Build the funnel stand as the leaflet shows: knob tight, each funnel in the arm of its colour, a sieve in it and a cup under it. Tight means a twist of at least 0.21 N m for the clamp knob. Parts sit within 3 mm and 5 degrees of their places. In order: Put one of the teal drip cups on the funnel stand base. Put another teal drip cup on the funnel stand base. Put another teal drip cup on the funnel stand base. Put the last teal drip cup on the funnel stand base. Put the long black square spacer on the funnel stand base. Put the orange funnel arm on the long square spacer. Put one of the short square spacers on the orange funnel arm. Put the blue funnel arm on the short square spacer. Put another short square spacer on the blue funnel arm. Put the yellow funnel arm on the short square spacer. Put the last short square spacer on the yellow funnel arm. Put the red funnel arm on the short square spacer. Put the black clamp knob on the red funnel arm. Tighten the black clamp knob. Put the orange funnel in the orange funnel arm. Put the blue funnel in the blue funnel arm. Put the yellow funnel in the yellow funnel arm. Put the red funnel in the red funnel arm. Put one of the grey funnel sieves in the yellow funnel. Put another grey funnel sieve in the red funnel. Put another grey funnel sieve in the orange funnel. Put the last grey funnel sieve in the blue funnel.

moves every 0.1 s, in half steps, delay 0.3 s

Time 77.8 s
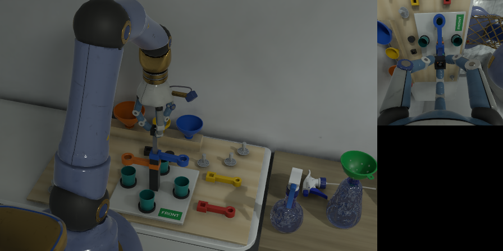C538 R496724534502600500431501428023t500480646i518510646m484509645e476618469

R500514500
R502518500
R500522500
R500528500
R500532500
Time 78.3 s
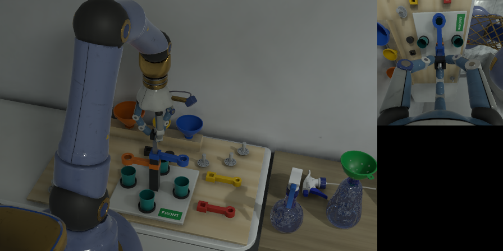C538 R496728534502600500431501428023t500480646i518510646m484509645e475619471

R500532500
R500530500
R500528500
R500522498
R500516498t501510496i489490493m502498499
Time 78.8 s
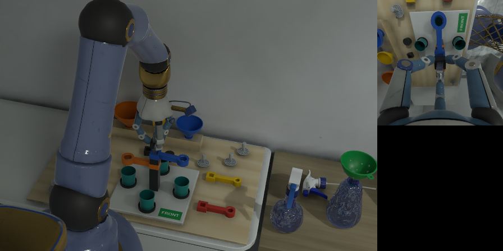C538 R496736534502600500431501428023t500480646i518510646m484509645e477621475

R500508500
R500504500
hold
hold
Rt500508497i492492495
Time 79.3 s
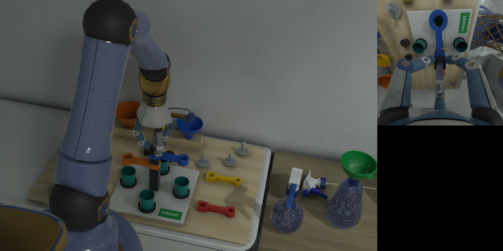C538 R496740534502600500431501428023t500480646i517510646m484508645e478622478

R500502500t500503499i497497499m501500500
Rt500499500i501500500m499500500
R500500500t500499500i501500500m499501500
R500498500t500498500i501501500m498501500
R502494500t500498500i502501500m497501500
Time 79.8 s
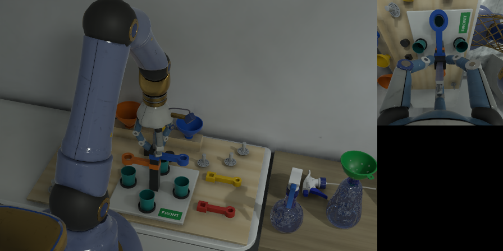C538 R496740534502600500431501428024t500479646i518510646m484508645e478622478

R504484504t500497500i503501500m497502500
R510472510
R523470525i502501500m497502501
R541476540500502500500t500499500i502501500m497502501
R562496540500514500500m498502501
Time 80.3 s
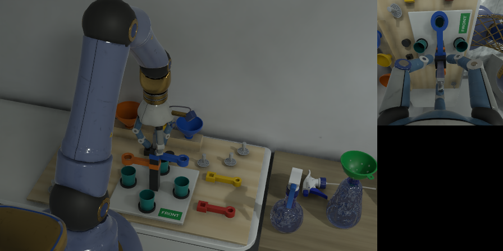C538 R497737535502600500431501428032t500475646i521512646m480510645e478621476

R581514533500528500500
R597534522500544500500m499501500
R609550516500558500500t500499500m499501500
R614562510502568500500
R610568506502572498500
